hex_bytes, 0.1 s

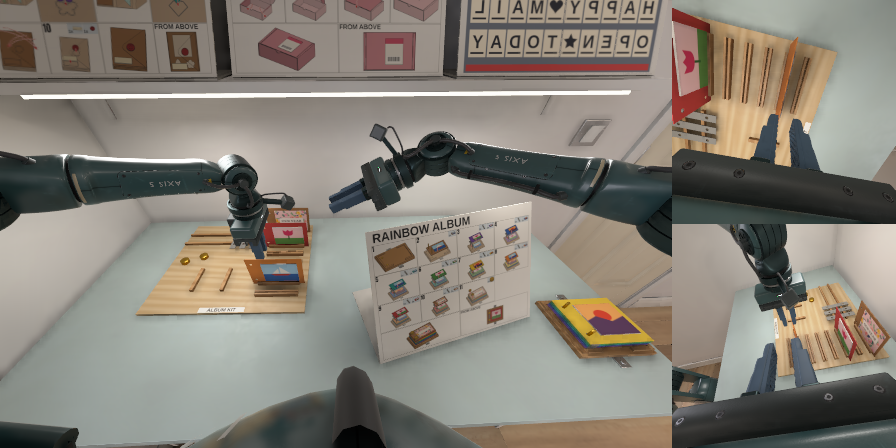R 0 258 388, -88 48 -3, -2 1 100, 20. L -186 400 389, 0 100 3, 1 3 -100, 16. Base. Head 4 39. Camera 558, 0 63 78, 100 0 0

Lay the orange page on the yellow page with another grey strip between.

8007FF8007F47FF7E4D2880A7F582981A8007E5DB0800800800800800
